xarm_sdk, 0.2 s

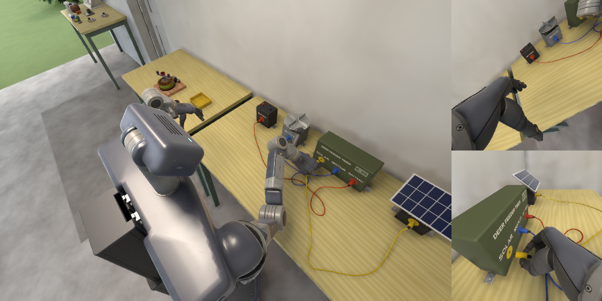R 637 -70 51, 64 -3 -77, -5 -100 0, 2, tips 15 35 124, 16 59 125, 7 45 63, -10 43 56, -22 41 51. L 287 393 230, 0 0 -100, -100 0 0, 96, tips 15 12 123, 21 -106 124, 4 -106 125, -13 -107 122, -28 -104 102. Base. Camera 19 -343 925, 32 55 -77, 78 -61 -12
right.set_servo_cartesian([637.0, -70.4, 51.0, -179.9, -39.8, -2.8])
right.set_gripper_position(19)
right.move_thumb(15.2, 34.9, 123.6)
right.move_index(15.8, 59.1, 125.0)
right.move_middle(6.7, 44.9, 62.7)
right.move_ring(-10.1, 43.3, 55.8)
right.move_little(-21.8, 41.4, 51.2)
left.set_servo_cartesian([287.2, 393.4, 229.6, 179.9, -0.1, -90.0])
left.set_gripper_position(850)
left.move_thumb(15.0, 12.0, 123.1)
left.move_index(21.1, -105.7, 124.2)
left.move_middle(4.0, -106.2, 125.3)
left.move_ring(-12.5, -106.9, 121.5)
left.move_little(-28.1, -104.4, 102.2)
base.move(0.0, 0.0, 0.0)

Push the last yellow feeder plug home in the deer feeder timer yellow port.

right.set_servo_cartesian([640.1, -70.9, 51.5, -179.9, -40.2, -4.2])
right.set_gripper_position(0)
right.move_thumb(16.9, 51.0, 117.8)
right.move_index(18.3, 43.0, 118.6)
right.move_middle(6.7, 44.4, 62.9)
right.move_ring(-10.4, 42.8, 55.9)
right.move_little(-21.2, 40.6, 51.4)
left.set_servo_cartesian([287.2, 393.4, 229.6, 179.9, 0.0, -90.0])
base.move(0.1, 0.0, 0.0)
